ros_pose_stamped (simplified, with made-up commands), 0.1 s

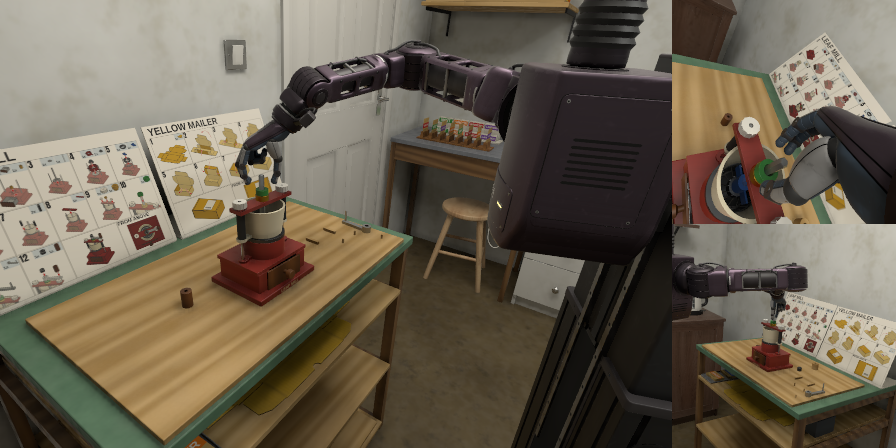R 543 -166 248, -1 4 -100, 95 32 0, 38, tips 13 14 105, 20 65 106, 6 65 105, -8 34 55, -18 33 50. Base. Camera 238 556 523, 18 -88 -43, -97 -22 5
pose: {position: {x: 0.5430, y: -0.1662, z: 0.2485}, orientation: {x: -0.582, y: -0.813, z: -0.013, w: 0.016}}
gripper: {position: 0.0384}
thumb: {thumb_x: 0.0128, thumb_y: 0.0138, thumb_z: 0.1046}
index: {index_x: 0.0201, index_y: 0.0651, index_z: 0.1055}
middle: {middle_x: 0.0056, middle_y: 0.0646, middle_z: 0.1054}
ring: {ring_x: -0.0080, ring_y: 0.0340, ring_z: 0.0548}
little: {little_x: -0.0179, little_y: 0.0330, little_z: 0.0497}
base: {forward: 0.0000, left: 0.0000, turn_left: 0.000}

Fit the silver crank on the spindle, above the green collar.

pose: {position: {x: 0.5422, y: -0.1661, z: 0.2679}, orientation: {x: -0.582, y: -0.813, z: -0.013, w: 0.016}}
gripper: {position: 0.0387}
thumb: {thumb_x: 0.0130, thumb_y: 0.0139, thumb_z: 0.1046}
index: {index_x: 0.0201, index_y: 0.0657, index_z: 0.1051}
middle: {middle_x: 0.0057, middle_y: 0.0645, middle_z: 0.1054}
ring: {ring_x: -0.0081, ring_y: 0.0333, ring_z: 0.0554}
little: {little_x: -0.0177, little_y: 0.0330, little_z: 0.0498}
base: {forward: 0.0002, left: -0.0001, turn_left: 0.000}
